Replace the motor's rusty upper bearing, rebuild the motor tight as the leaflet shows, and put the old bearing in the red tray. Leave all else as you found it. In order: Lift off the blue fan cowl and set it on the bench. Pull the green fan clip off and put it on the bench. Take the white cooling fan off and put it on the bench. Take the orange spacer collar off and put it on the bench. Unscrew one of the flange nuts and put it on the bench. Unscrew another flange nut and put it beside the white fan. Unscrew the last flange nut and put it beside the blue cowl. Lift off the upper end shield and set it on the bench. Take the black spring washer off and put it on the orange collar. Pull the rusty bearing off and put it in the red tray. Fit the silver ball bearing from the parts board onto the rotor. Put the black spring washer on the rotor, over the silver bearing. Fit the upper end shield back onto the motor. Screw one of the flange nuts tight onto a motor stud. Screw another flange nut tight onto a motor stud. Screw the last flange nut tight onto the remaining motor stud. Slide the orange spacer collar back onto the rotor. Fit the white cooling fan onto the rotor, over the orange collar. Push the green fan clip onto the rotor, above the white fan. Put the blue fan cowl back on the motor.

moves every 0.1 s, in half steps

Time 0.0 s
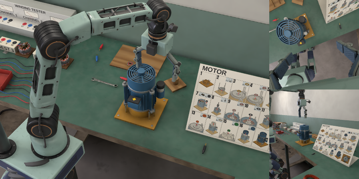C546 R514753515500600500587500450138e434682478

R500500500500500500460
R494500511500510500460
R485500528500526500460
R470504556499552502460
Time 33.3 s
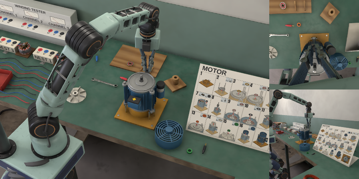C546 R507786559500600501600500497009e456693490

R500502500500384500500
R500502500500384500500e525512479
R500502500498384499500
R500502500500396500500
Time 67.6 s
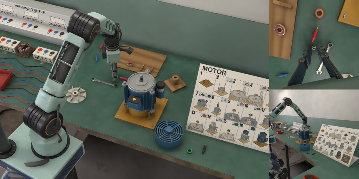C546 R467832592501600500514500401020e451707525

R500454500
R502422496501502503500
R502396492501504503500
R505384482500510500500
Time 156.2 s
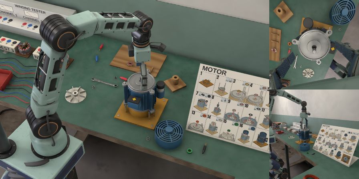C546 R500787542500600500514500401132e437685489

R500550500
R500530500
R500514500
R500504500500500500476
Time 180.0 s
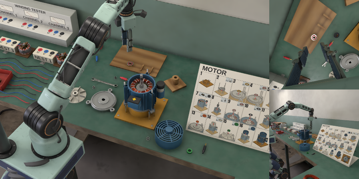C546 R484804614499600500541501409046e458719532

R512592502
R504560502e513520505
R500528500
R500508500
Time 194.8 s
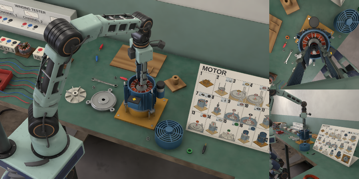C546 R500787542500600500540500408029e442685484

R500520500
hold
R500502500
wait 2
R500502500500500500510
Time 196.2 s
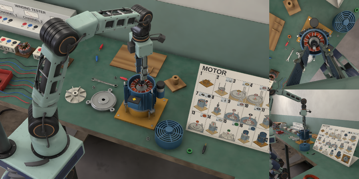C546 R500776542500600501540500408038e439684483

R463462510500506500500
R433484519500512500500
R405496524499516502500
R389502529499518502540
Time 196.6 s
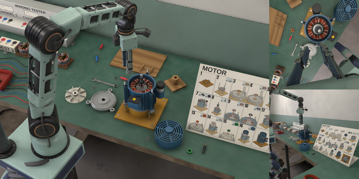C546 R483773546500600500531500405038e428681482

R386508530500520500540
R391528530500520500540
R405556524502516501540
R429584519501512503540
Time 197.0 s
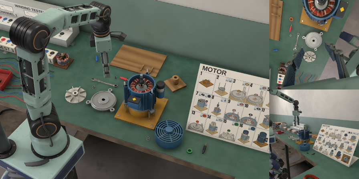C546 R460782552501600501517501401082e418680481

R455602512499508502540
R477614508499504502540e561510526
R492620502502502501529e576518532
R500620500
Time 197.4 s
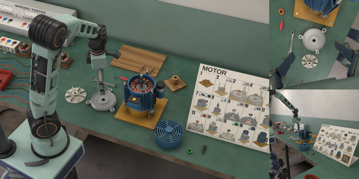C546 R456807553500600500514500401132e430682487

R500616500
R500600500
R500570500
R501538498
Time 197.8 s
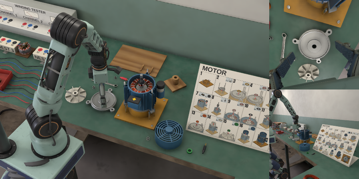C546 R455826553499600500514500401132e443689497

R501514498
R502502501
hold
hold
R500516500
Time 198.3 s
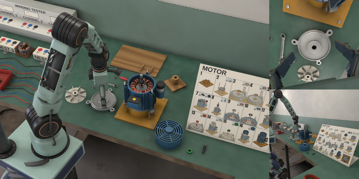C546 R456827553500600501514501401132e444689498

R500532500
R500534500
R501526498
R500512500
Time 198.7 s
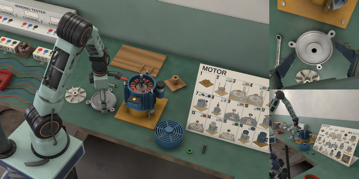C546 R456834553500600501514501401132e448692502

R500504500500500500476
hold
hold
hold
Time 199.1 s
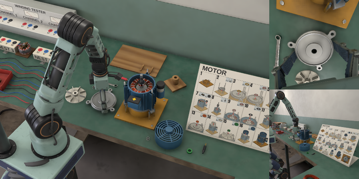C546 R456834553500600501514501401118e448692503

hold
hold
hold
hold
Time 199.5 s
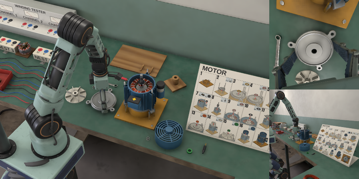C546 R456834553500600501514501401118e448692503

hold
hold
R500480500
R500456500
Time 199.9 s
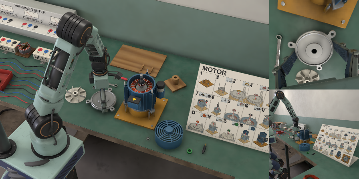C546 R456831553500600500514500401118e447692502

R500420500
R500390500
R500376500
R500374500
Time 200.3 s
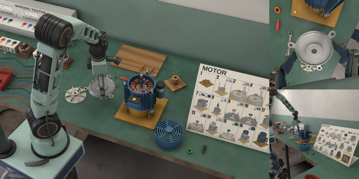C546 R456808553500600501514501401118e434684490

R504378500
R513378498
R531382494
R551392489
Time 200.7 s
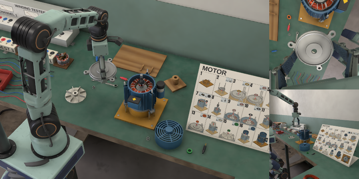C546 R460782552500600501514501401118e419680482

R578420481
R600448474
R614474470
R614492468e567510502
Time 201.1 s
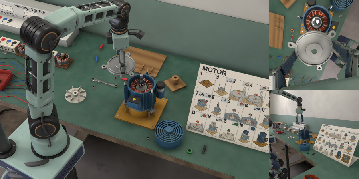C546 R482773547499600500514501401118e425681482

R606500471
R593502475
R558512485501498498500
R528518494
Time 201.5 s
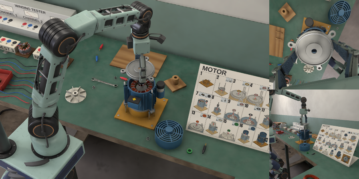C546 R500775542499600501515501401118e438684482

R507512499499500497500
hold
hold
hold
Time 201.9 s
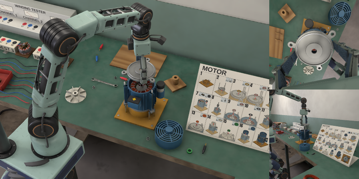C546 R500776542500600500515500401118e439684483

R500512500
R500526500
R500538500
R500540500
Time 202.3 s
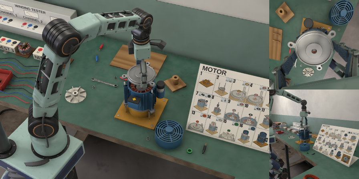C546 R500783542500600500515500401118e441685483

R500536500
R498528499
R498520499
R500514500
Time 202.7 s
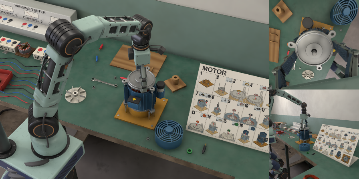C546 R500789542500600500515500401118e443686484

R500508500
hold
hold
R500504500
R500514500
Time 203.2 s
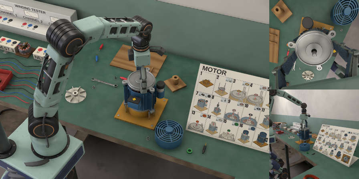C546 R500790542500600501515500401118e443686484

R500516500
R500512500
hold
hold
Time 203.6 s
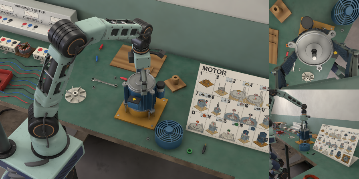C546 R500793542500600501515501401118e445686484

R500502500
hold
hold
R500500500
R500500500500500500514
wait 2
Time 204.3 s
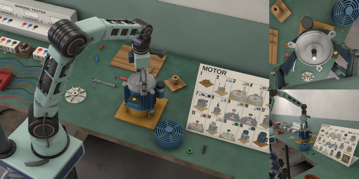C546 R500793542500600501515501401125e444686484

hold
R500496500
R500478500
R500456500
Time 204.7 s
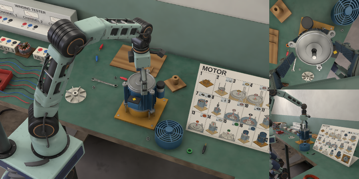C546 R500791542500600501515501401132e444686484

R497432501
R497418505
R485424524
R471446546
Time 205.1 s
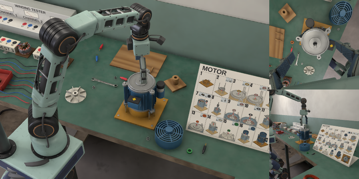C546 R499775544501600501515501401132e438684483

R453470575
R439494597499500502460e521512529
R435512604500500500460
R437524605500500500460
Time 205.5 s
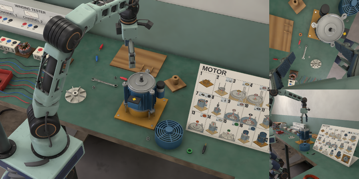C546 R486772563500600500514500401127e441686490

R440542599502500501460
R444564592502500501460
R452582577502500501460
R459598564503500499460
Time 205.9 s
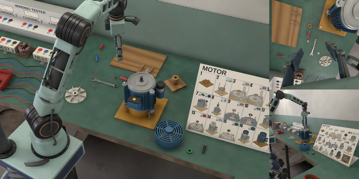C546 R474785583500600500514500401073e447692503

R469612549503500499460e530536550
R479616534503500499461e532540546
R489622521e530542546
R493616512e526540541
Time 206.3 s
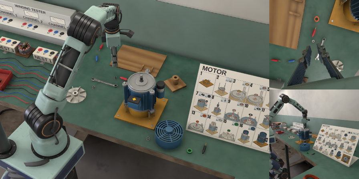C546 R468811592500600500514500401019e454701515

R497590505
R500560500
R501528498
R501508498500500500500
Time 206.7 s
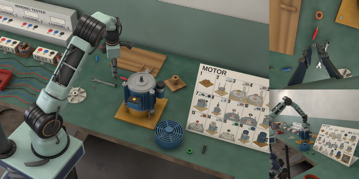C546 R468825593500600501514501401019e456706520

hold
hold
R500516500500496500500
R500530500500492500500
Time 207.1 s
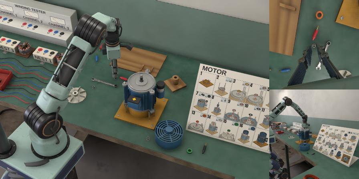C546 R468827592500600500516500401019e457707520

R500532500500494500500
R500524500
R500514500
R500504500500500500480
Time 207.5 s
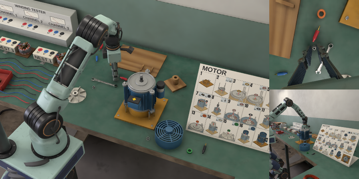C546 R468832593500600500518500402019e458710522

hold
hold
hold
hold
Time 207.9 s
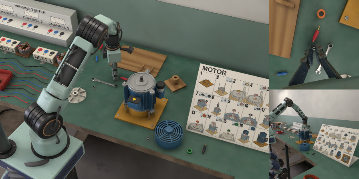C546 R468831593500600500518500402009e458709522

hold
hold
hold
R500482500
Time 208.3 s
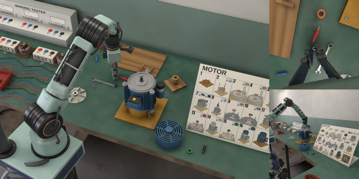C546 R468831592500600500518500402009e458709522

R500458500
R504424497500496500500
R507400495500490500500e488464459
R510388490500480500500e490464454
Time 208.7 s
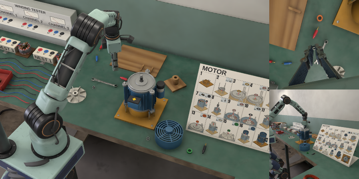C546 R469813592500600501523501403009e455703516

R517388484499468502500
R527390476497450501500
R535392469497432501500
R544408460499416502500
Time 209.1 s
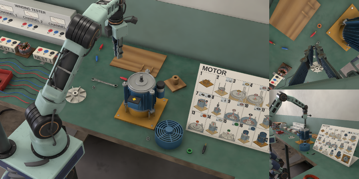C546 R475789586500600501561501421009e453696505

R551424455499404502500e516490449
R553440451500398500500e522496450
R553458451498400499500e524500456
R553470451498400499500e525504461
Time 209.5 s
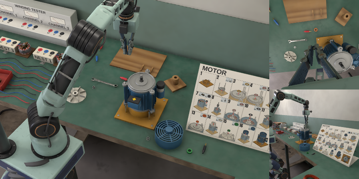C546 R487777576500600501599500486009e457694494

R556480451498396499500e530508461
R553488451500398500500e532512461
R553492451500396500500e533516459
R553498451498396499500e535520460
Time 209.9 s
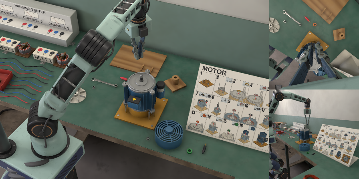C546 R499774565500600501580499559009e463697485

R551502455498402499500
R538514466498426499500
R522522480500456500500
R509516491500478500500
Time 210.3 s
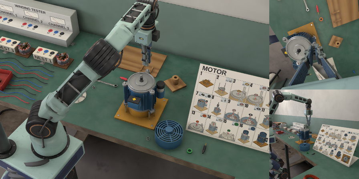C546 R506777558500600500544500590009e470701478

hold
hold
hold
R502514501
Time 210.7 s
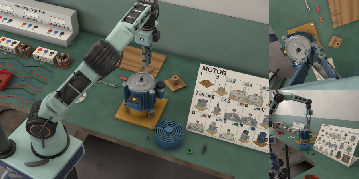C546 R506778558500600501543499590009e470701478

R502526501
R502530501
R500528500
R500522500
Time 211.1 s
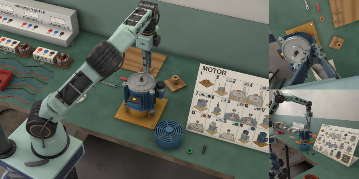C546 R506784559500600500543500590009e472702478

R500518500
hold
hold
R498504499500532500500
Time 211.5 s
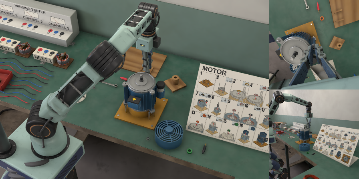C546 R506785559500600501546499589009e472703478

R498504499500568500500e486488509
R498504499500594500500
R498504499500608500500
R498504499497614501500
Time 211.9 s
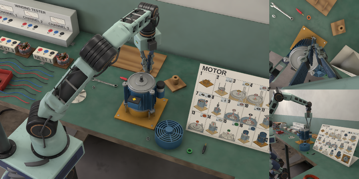C546 R506785559500600501593499537009e467699481

R498504499499616502500e475484521
R498502499500616500500
R498502499500616500500
R498502499499614502500e479490518
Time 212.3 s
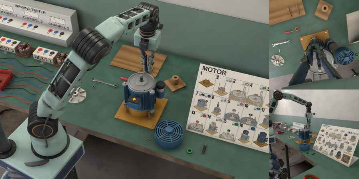C546 R506785559500600501588500452009e461695486

R498502499499616502500
R498502499500614500500
R498502499500616500500
R498502499499614502500e485494515
